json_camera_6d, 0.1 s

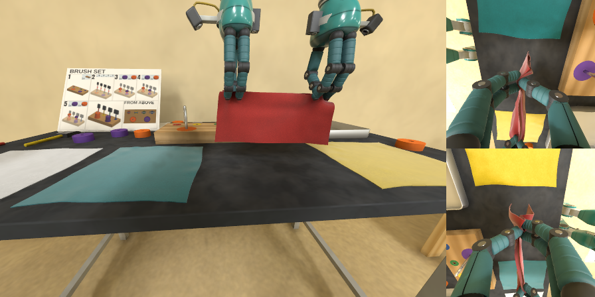R 200 -116 308, 0 95 33, 7 32 -94, 0, tips 0 -5 142, 12 7 144, -12 6 145. L 20 -113 298, -1 94 33, -5 -33 94, 0, tips 0 5 143, 12 -8 145, -12 -7 145. Base. Head 0 20. Camera 153, 0 -94 -34
{"right": {"position": [0.200, -0.116, 0.308], "rotation": [0.997, -0.027, 0.067, 0.073, 0.325, -0.943], "gripper": 0.000, "thumb": [0.000, -0.005, 0.142], "index": [0.012, 0.007, 0.144], "middle": [-0.012, 0.006, 0.145]}, "left": {"position": [0.020, -0.113, 0.298], "rotation": [-0.999, 0.006, -0.051, -0.050, -0.333, 0.942], "gripper": 0.000, "thumb": [0.000, 0.005, 0.143], "index": [0.012, -0.008, 0.145], "middle": [-0.012, -0.007, 0.145]}, "base": [0.000, 0.000, 0.000], "head": [0.001, 0.350]}

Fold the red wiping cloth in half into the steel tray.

{"right": {"position": [0.200, -0.128, 0.304], "rotation": [0.997, -0.028, 0.067, 0.072, 0.324, -0.943], "gripper": 0.000, "thumb": [0.000, 0.016, 0.128], "index": [0.012, -0.013, 0.135], "middle": [-0.012, -0.013, 0.135]}, "left": {"position": [0.020, -0.124, 0.294], "rotation": [-0.999, 0.006, -0.051, -0.050, -0.331, 0.942], "gripper": 0.000, "thumb": [0.000, -0.017, 0.128], "index": [0.012, 0.011, 0.135], "middle": [-0.012, 0.011, 0.135]}, "base": [0.000, 0.000, 0.000], "head": [0.001, 0.350]}
